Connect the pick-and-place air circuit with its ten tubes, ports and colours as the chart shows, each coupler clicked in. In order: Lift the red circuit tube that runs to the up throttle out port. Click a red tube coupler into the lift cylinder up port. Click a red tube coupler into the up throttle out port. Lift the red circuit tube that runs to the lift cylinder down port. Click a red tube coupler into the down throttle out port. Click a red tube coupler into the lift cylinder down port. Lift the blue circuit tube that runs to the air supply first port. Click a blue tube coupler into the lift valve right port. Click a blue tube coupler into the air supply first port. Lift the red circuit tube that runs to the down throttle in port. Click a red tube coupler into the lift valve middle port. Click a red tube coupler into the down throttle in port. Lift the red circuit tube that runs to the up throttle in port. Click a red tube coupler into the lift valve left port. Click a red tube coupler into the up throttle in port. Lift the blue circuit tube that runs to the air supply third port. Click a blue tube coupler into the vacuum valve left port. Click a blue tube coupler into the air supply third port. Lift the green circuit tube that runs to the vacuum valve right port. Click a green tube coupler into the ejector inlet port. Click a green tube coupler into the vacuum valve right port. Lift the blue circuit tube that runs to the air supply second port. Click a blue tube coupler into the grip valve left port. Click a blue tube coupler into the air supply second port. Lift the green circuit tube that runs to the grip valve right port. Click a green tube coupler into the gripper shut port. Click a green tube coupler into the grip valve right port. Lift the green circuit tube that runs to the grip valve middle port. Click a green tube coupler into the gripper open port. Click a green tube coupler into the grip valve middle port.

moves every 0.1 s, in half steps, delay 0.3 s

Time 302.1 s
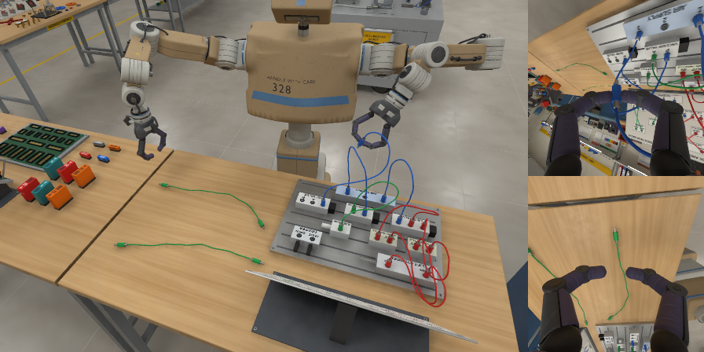C543 R395678472502600500546499589026t500479630i500521631e395595525 L572657451445581479569529434007t500513630i500489630e660604488

L543592500489514483500
L530596493488514480500
L514594485487514482500
L490578475489512486500e468504443
L471550469490508488500e459488432
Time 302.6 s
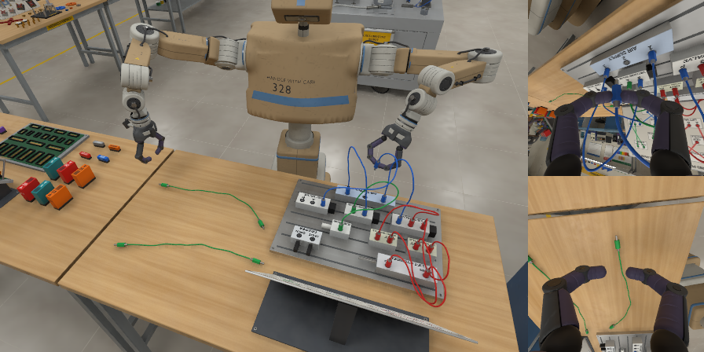C543 R393680473500600499546501589026t500479630i500521631e395596525 L585682449456587476563511423007t500513630i500489630e663614491

L464528470e455492434
L467512476t500483489i500525482
L479502489
hold
hold
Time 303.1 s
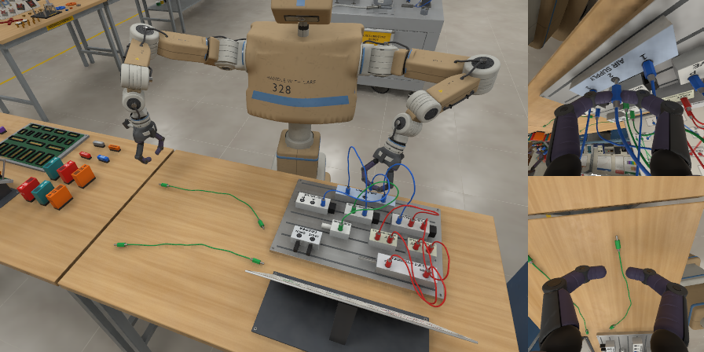C543 R393680472500600499546501589026t500479630i500521631e395596525 L579696442462589474558501418007t500513630i500489630e655614478

hold
hold
hold
L500498500
hold
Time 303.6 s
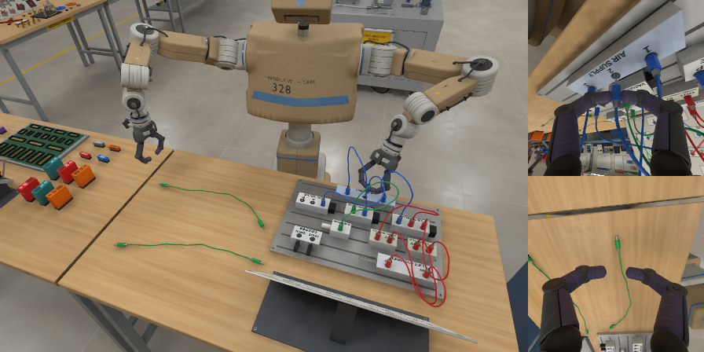C543 R393680473500600499546501589026t500479630i500521631e395596525 L578696442462588473558501419007t500513630i500489631e654614477

hold
hold
R501526503500502500500 L497506501502502501500
R500556504500504500500 L494514499
R500568504500504500500 L495516497502500501500
R500566504500504500500e492544489 L496510498
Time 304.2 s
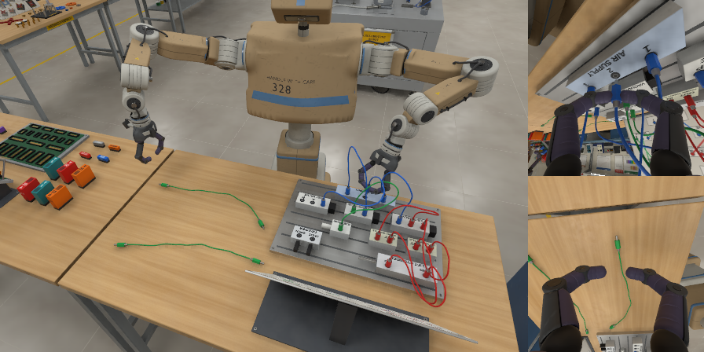C543 R393680472500600499546501589026t500479630i500521631e395597524 L578696441461588473558501418007t500513630i500489631e653614476

R501564507500506500500e494546490 L499506502
R501566507e493550492 L499506502
R500568504498504499500e496550491 L501506503
R498566504498504499500e498546490 L502508501
R500556504e500538491
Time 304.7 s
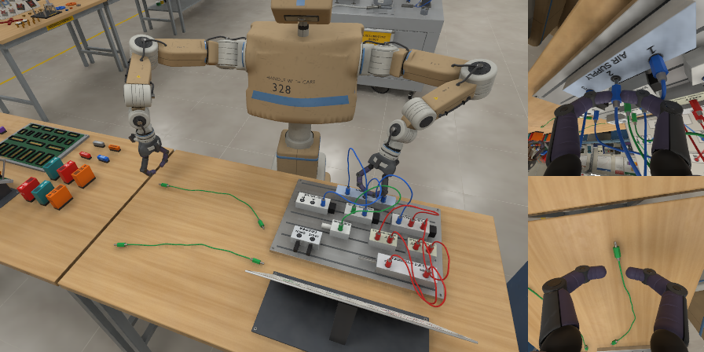C543 R393699473500600501550499587026t500479630i500521631e393608522 L577700441461589475558502418007t500513630i500489631e652616475

R501542503
R502532501
R502522501
R502512501
R502506501
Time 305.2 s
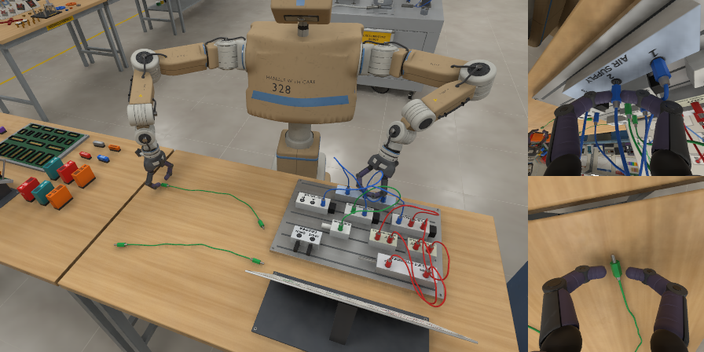C543 R393715474500600501552499586026t500479630i500521631e393617520 L577701441461589475557502418007t500513630i500489631e652616474

hold
Rt500499501
hold
hold
Ri500500502
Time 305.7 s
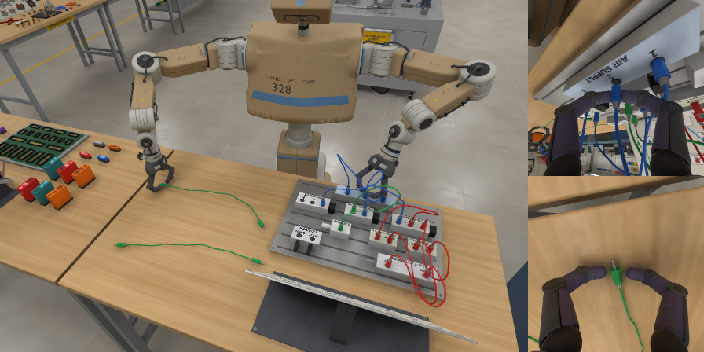C543 R393717474500600500552500586025t500479629i500521630e393618520 L577701441461588475557502418007t500513630i500489631e652616474

hold
Rt500504501i500496501 L502506501499500502500
L502512501498500504500
Ri500496501 L502516501498500504500
R502500505t500503501i500496501 L501518503
Ri500496501 L501520503
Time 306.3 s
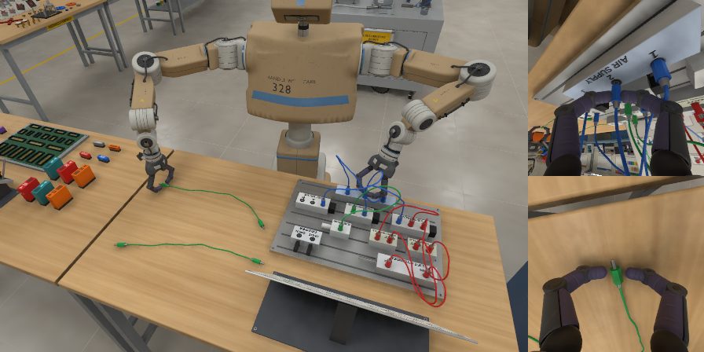C543 R393717474500600500552500586020t500482629i500518630e393618519 L577702441460588474557502418007t500513630i500489631e653617475

Rt500502501i500496501 L502520501
R501502503t500503500i500495500 L500518500
Rt500501499i500496498
R501498503t500507495i500487492 L501512503
R501490503t500513491i500479486 L501506503
